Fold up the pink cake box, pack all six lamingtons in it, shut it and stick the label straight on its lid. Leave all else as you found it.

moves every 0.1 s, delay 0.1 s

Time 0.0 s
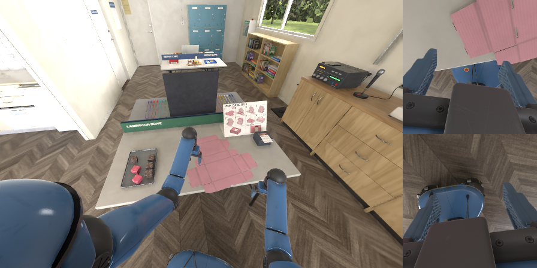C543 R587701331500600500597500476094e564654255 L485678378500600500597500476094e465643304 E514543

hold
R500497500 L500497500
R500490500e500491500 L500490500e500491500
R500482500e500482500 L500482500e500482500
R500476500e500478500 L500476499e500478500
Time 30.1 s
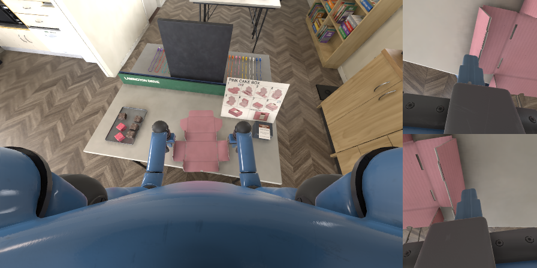C563 R553706333500600500600500509000e554652254 L452706334504600500600496501000e447652254 E500563

R495491487500481500525 L532490504501498490500
R494493488500482500500 L534495506501498490500
R492494487499482500516 L535499507501498490500
R491495487500482500500 L535502507501498490500
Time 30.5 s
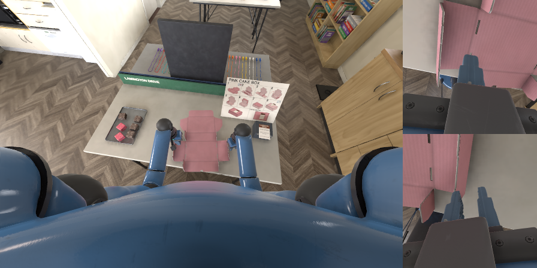C563 R551703328500600500594500533025e554652249 L465702337517599502598483504000e447652256 E500563

R489497487500481500509 L534504507501498490500
R488499487500481500500 L534505506501498490500
R487499486500482500508 L534505507501498490500
R486500486500482501500 L534506507501498490500
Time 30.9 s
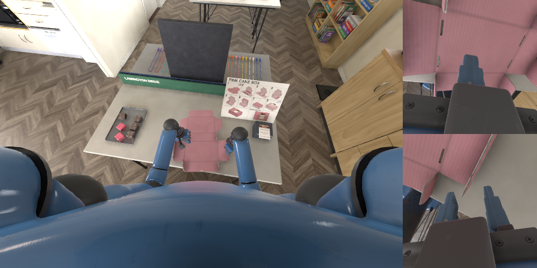C563 R545702321501600500579499562048e555652243 L483704340533594504594467507000e449652259 E500563

R485501486499482501508 L534507507501498491500
R485502486500482500500 L532509506501498491500
R485502486500482500508 L532510506501497490500
R485502486500482500500 L532512506501497490500
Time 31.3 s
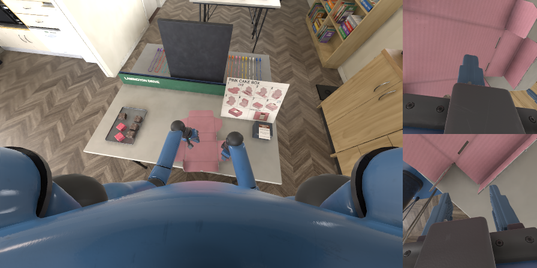C563 R539702315500600500558500581064e556652238 L498708343546589506588454510000e450651261 E500563

R485503486500481500508 L531514506502498491500
R486505487500481500500 L530515506502498491500
R487507488500482501509 L529515506501498491500
R489510490499482501500 L527515505501498491500
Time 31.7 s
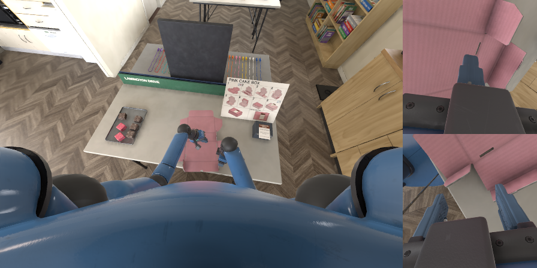C563 R532704310500600500533499595080e559651235 L512714345558581510580442512000e452650265 E500563

R492515492499482500508 L525514505501498492500
R495521496500482500500 L523513504501499493500
R498524498500483500500 L520511504501499494500
R499516499500490500500 L512507501501499496500
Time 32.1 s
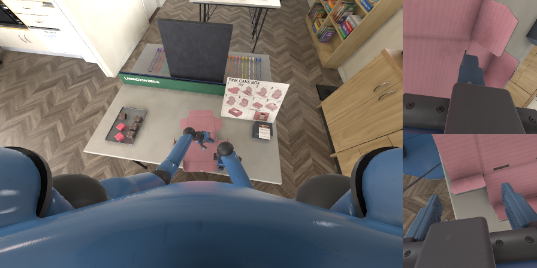C563 R529712307500600500505500600090e560651233 L523720347566574512573432513000e456649270 E500563

R500505500
hold
L499499500
hold
